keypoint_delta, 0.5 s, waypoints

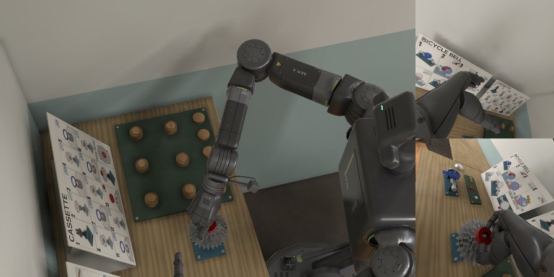R 24 1576 681, 0 100 0, -45 0 -89, 21, tips 16 22 106, 17 73 107, 6 43 69, -10 40 61, -21 39 56. L -92 1288 443, -35 34 87, 79 -39 47, 96, tips 15 12 123, 21 -106 124, 4 -106 125, -13 -107 122, -28 -104 102. Base. Camera 1703, 1 85 52, 100 -1 0

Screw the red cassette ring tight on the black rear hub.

R502501500506501467491500531t501508498i501490497m500500496r500501496l500501497 L500500500500499500500499501 B500500500
